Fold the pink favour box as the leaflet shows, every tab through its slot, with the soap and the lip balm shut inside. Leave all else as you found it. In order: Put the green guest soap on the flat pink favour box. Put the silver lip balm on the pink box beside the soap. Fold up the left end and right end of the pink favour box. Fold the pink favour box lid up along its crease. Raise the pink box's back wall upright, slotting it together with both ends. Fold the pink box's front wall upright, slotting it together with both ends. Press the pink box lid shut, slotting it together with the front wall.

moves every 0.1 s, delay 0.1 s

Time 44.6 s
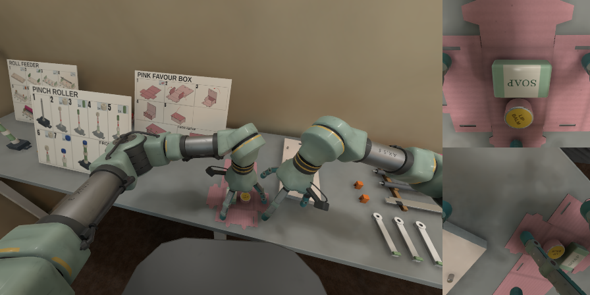C543 R544617319479598503403479514142t500418647i571541647m429541647e619570291 L515626324500600500463500593142t500583647i571459647m429459647e446576322 E503542

R499501499501500500500 L496500491
L498496495
L499488497i500500499
L499477498t500498500m501500500
L495468500499495500500t500500499
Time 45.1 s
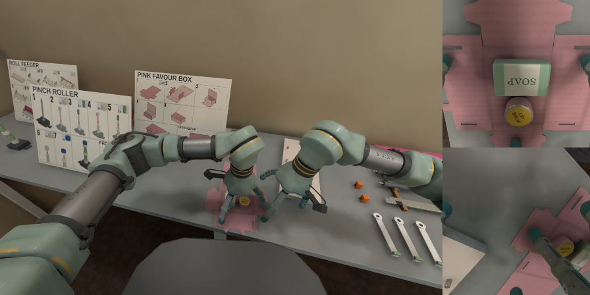C543 R544618319479598503403479514142t500418647i571541647m429541647e620572291 L515624321500600500463500593142t500581647i571459647m429459647e445576322 E503542

L486464502498486499500m500500499
L475470504496475497500
R499499499 L463483506494463496500t500501500m499500500
L454497508493454494500e445519489
L449505509493449493500
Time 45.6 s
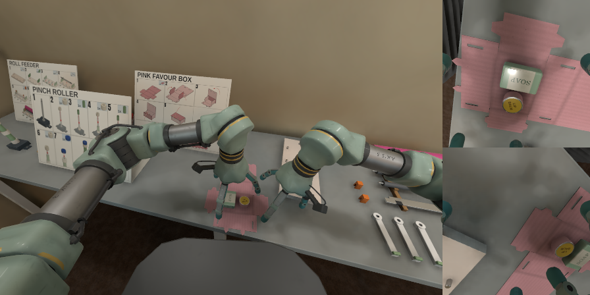C543 R544618319479598503403479514142t500418647i571541647m429541647e620572291 L507614323504600496439506579142t500582646i571459646m429459646e439571323 E503542

L447509509493447491500
L447510508495447490500
L454509507496454492500
L469505504498469495500
L484502502
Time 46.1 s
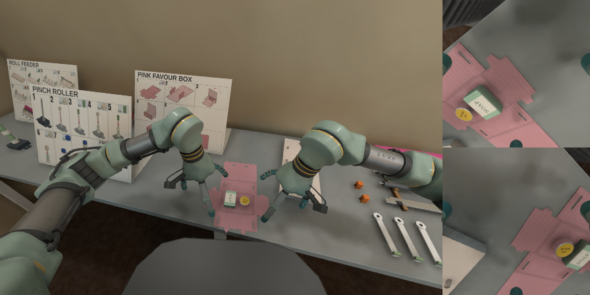C543 R544618319479598503403479514142t500418647i571541647m429541647e620572291 L489617326519598496405519523142t500582646i571459646m429459647e416583314 E503542

L494500500
L498500500500498500500
L499499499
hold
Lt500495502i498501501m502501501
Lt500470510i487506506m511507505
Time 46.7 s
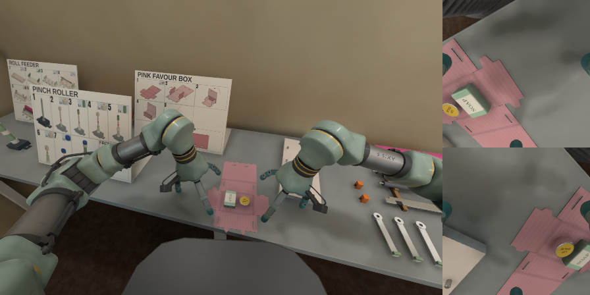C543 R544618319479598503403479514142t500418647i571541647m429541647e620572291 L486618327521598497403521514142t500582646i571459646m429459647e411586311 E503542

Lt500437509i466517510m531518510
Lt500414494i456521509m548529508
Lt500420477i459520504m545527503
Lm529517499
Li488506499
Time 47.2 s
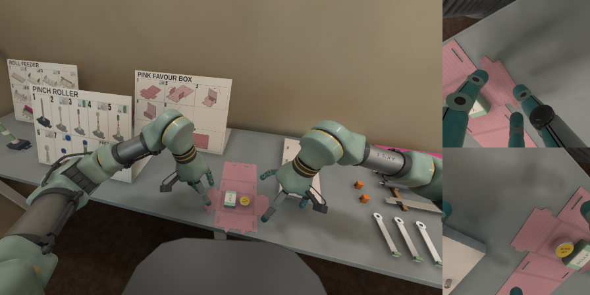C543 R544618319479598503403479514142t500418647i571541647m429541647e620572291 L486618327520598497403521514036t500492647i530478657m472484657e411586311 E503542

Lt500493494i492505498m501501499
Lt500504502i490507492m505503494
Lt500517510i493507478m504502478
Lt500528514i500504462m500499461
Lt500522509i508499462m496497461
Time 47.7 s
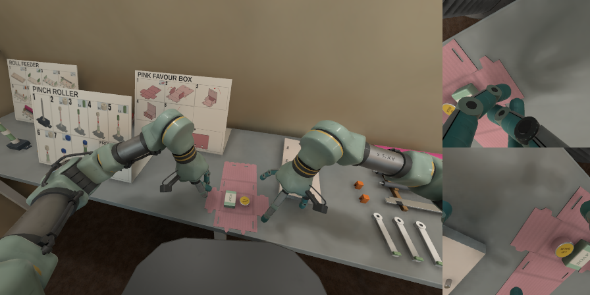C543 R544618319479598503403479514142t500418647i571541647m429541647e620572291 L486618327520598497403521514014t500477637i508492647m490495647e411586311 E503542

Lt500518508m495495475
Lt500510504i502497490m498497491
Lt500504501i502498497m497498497
hold
Rt500504502i498499501m502499501 Li501499498
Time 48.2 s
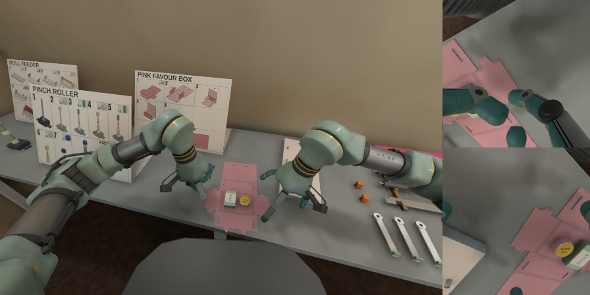C543 R544618319479598503403479514142t500418647i571541647m429541647e620572291 L486618327520598497403521514008t500499646i515491610m484491610e411586311 E503542

Rt500530509i489495505m510494505
Rt500563508i470485510m529483510
Rt500587493i450475508m548471508
Rt500580477i453477503m545473503
hold
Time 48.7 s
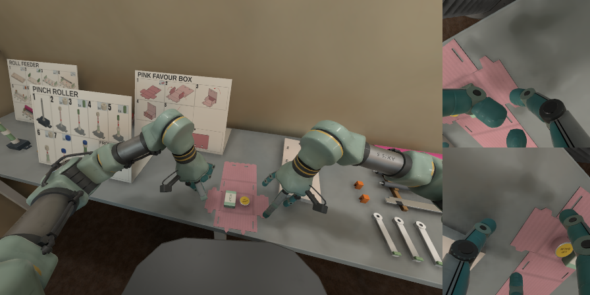C543 R544618319479598503403479514066t500481655i544528656m455526656e620572291 L486618327520598497403521514009t500500647i516490608m483491609e411586311 E503542

Ri486493498
Rt500507495i498499500m502499500
Rt500495503i493494493m508496493
Rt500481511i497495478m504498478
Rt500475512i502497461m500501461
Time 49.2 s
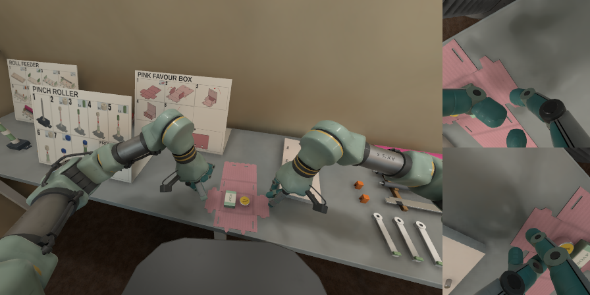C543 R544618319479598503403479514025t500529634i512512654m486508654e620572291 L486618327520598497403521514009t500500647i516490608m483491609e411586311 E503542

Rt500476510i507501462m495504462
Rt500483507i505504476m494506475
Rt500490504i502503490m498503490
Rt500496501i503502497m497502497
Rt500497501i502501497
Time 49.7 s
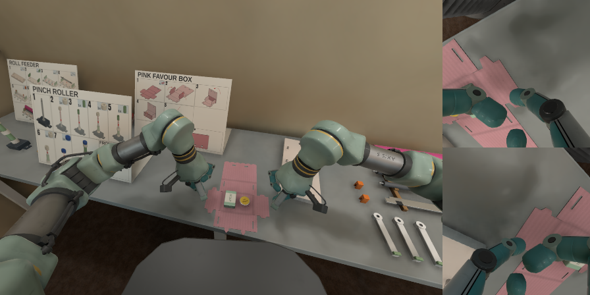C543 R544618319479598503403479514009t500503646i515508611m485509610e620572291 L486618327520598497403521514009t500500647i516490608m483491609e411586311 E503542

R498503498m499501498 L500503498
R496511497t500499500 L499511496
R495517496 L499517495500499500500
R496519496 L500519496
R497517498500500500500 L501517498
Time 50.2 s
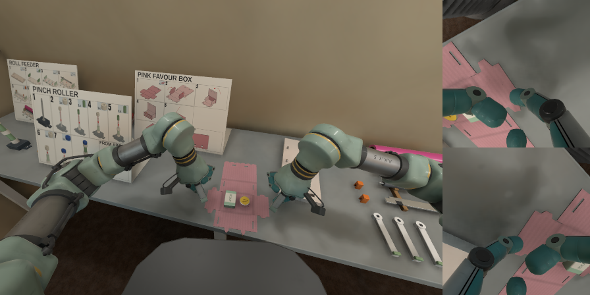C543 R543621318479598503403479514009t500500647i516509608m483510608e620573291 L486621326520598497403521514009t500500647i516490608m483491609e411588311 E503542

R498513498 L501514499
R497509499 L502509499
R496505500 L503505498
R494502500 L505501498
R493500500 L506501498
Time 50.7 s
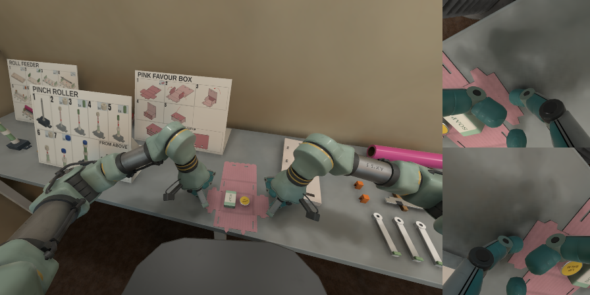C543 R542626318479598503403479514010t500501646i516509608m483510608e619577290 L487626326520598497403521514010t500499646i516490608m483491609e411591309 E503542

R493500500 L506500498e504498503
R494499500 L506500498e503495504
R495498500 L505498498500500499500t500502502e501494503
R496495500500500501500 L503495499500500498500
R497492500500500503500 L502492499500500497500t500499500
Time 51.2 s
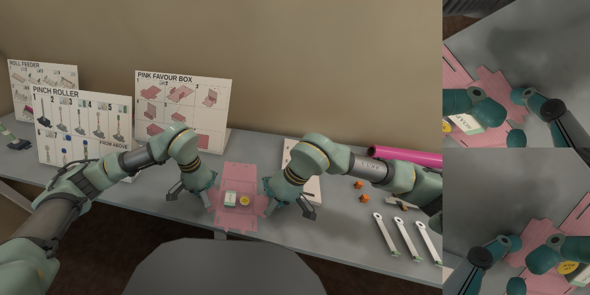C542 R540626318480598503403479514010t500498647i516509608m483510608e617577292 L489626326520598497403521513010t500501647i516490608m483491609e412590311 E503542

R498489500500500504500 L502490499499501496500
R498486499501500504500t500504498 L502487498499501496500t500496498
R497486499501499504500t500505498 L502486498500500496500
R496486499501499504500t500505497 L503486498500500496500t500494497
R495487499501499505500t500506497 L504487498500500495500t500493497
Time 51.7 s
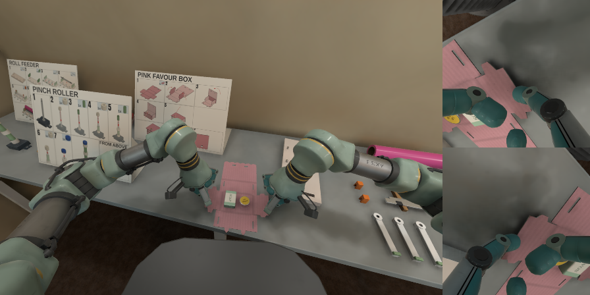C543 R540622318476597503404476514012t500497649i516509608m483510608e618576291 L489622325524597496404525514012t500504649i516490608m483491609e411589310 E503542

R493487500501500505500t500507496 L506487498499500495500t500493496
R490487500501500506500 L509488498499500494500t500492496
R490490500t500507496 L509490498t500492496
R492494500 L508494498t500493496
R495497500500500502500
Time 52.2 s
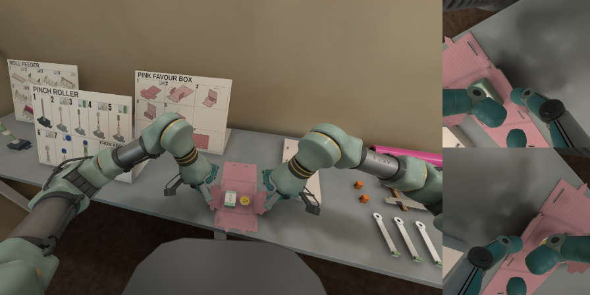C542 R537618319470595504406470513011t500502645i516509608m483510608e619576291 L491618325530595496406530513009t500500647i516490608m483491609e411589311 E503542

hold
Rt500499501 L502500499500500499500t500501501
Rt500498502
Rt500497502 Lt500503502
Rt500496503 L501500499t500504503
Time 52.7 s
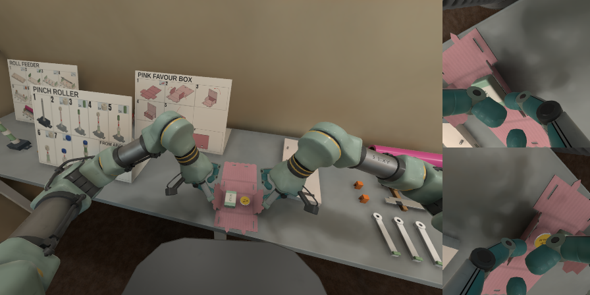C542 R536617319468595504406468513012t500504644i516509608m483510608e618576291 L492617325532595496406532513013t500494643i516490608m483491609e412589311 E503542

R495498500500500501500t500496503 L505498499500500498500t500505503
R491496500501500503500t500496503 L509497498499500497500t500506504
R487496501501500504500t500496502 L512497497499500496500t500506503
R485498501501500505500 L514498497499500496500t500506503
R485501501500500505500t500496502 L514501497499500495500t500507504
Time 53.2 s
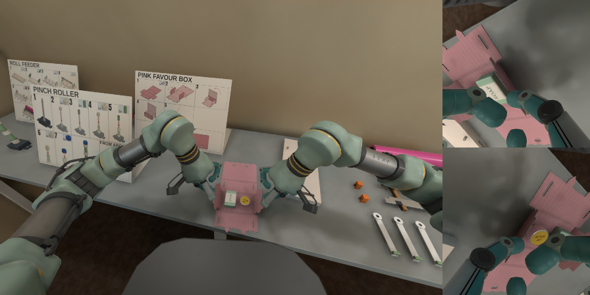C542 R535616319466594505407466513011t500502646i516509608m483510608e618576292 L494616325534594495407534513011t500497645i516490608m483491609e413590311 E503542

R486503501500500505500t500495503 L515504497499500495500
R485505501501500505500t500494503 L515506497499500495500t500508505
R485503502501500506500t500497501 L515506497499500494500t500511506
R485502502501500507500t500499500 L515507497499500494500t500512507
R485503502501500507500 L514508497499500494500t500513508
